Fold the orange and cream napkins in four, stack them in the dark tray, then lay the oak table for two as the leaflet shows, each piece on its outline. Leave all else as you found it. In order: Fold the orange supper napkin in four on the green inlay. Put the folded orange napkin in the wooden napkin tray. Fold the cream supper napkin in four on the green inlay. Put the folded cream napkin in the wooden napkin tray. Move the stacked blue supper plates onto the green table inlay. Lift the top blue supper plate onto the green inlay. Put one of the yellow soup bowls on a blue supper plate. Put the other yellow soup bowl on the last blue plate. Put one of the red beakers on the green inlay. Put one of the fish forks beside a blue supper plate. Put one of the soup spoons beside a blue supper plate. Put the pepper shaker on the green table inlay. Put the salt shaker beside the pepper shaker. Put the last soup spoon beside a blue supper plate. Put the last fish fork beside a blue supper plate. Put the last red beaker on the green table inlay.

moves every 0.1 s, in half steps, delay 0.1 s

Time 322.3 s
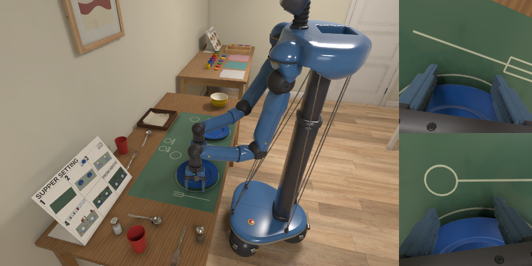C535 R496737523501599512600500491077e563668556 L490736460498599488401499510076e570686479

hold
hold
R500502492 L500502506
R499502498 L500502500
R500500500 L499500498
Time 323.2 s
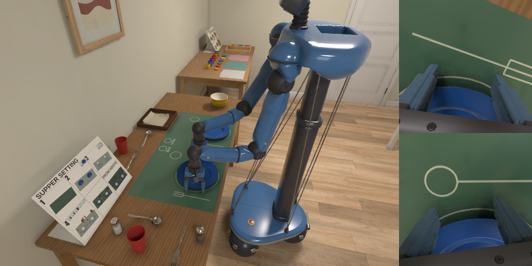C535 R496736523501600510600500491076e565669557 L490736458499600490400500510076e569686479

R500486506 L499484498
R501484504 L499482498
R501482502 L499484498
R500488500 L502490499
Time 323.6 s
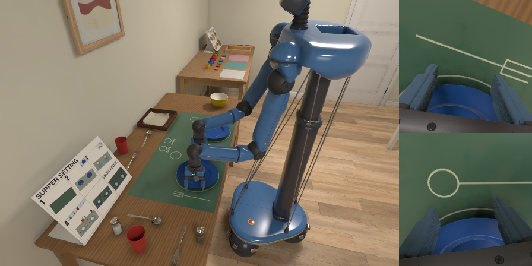C535 R496733524501600510600500491076e565670558 L490733458499600490400500510076e568686478

L502496499
hold
hold
hold
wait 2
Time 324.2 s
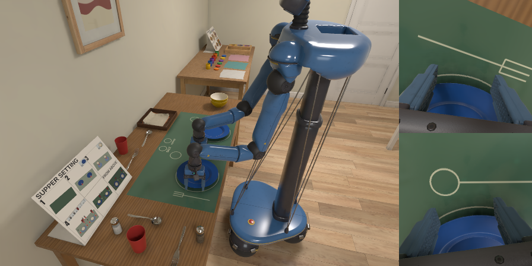C535 R496732524501600510600500491076e565670558 L490732458499600490400500510076e568686478

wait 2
R504492513 L501494496
R512484528501502502495 L500486492502500501497
R522474550502504506500 L500476485503498503500
R532464570502504508491 L502468479503498503500
